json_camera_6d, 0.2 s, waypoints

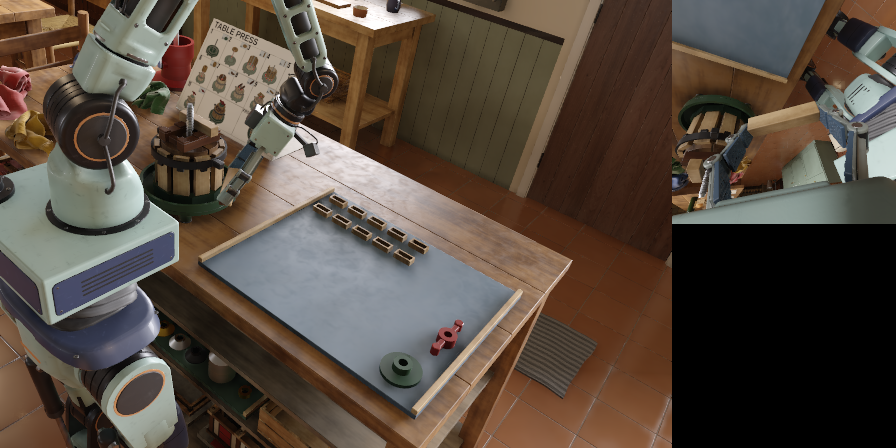R -209 -84 1170, -62 65 45, -2 56 -83, 109. Base. Camera 830, 15 -81 -56
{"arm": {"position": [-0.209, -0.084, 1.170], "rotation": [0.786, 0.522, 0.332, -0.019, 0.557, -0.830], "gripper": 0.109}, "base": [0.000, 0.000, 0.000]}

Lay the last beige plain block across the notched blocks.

{"arm": {"position": [-0.244, -0.133, 1.186], "rotation": [0.763, 0.420, 0.491, 0.193, 0.576, -0.794], "gripper": 0.099}, "base": [0.000, 0.000, 0.000]}
